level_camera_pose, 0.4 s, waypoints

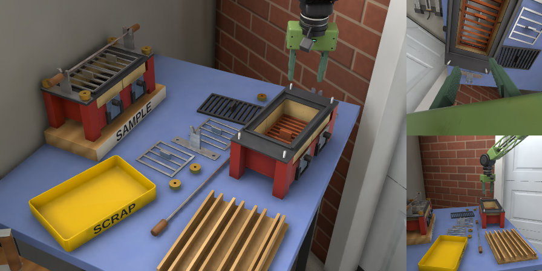R 257 616 1050, 0 100 0, -100 0 8, 60. Base. Camera 797, 1 60 80, 100 -1 0
R564654513500600500400500508060 B500500500

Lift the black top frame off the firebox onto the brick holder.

R554649495500600500413501550064
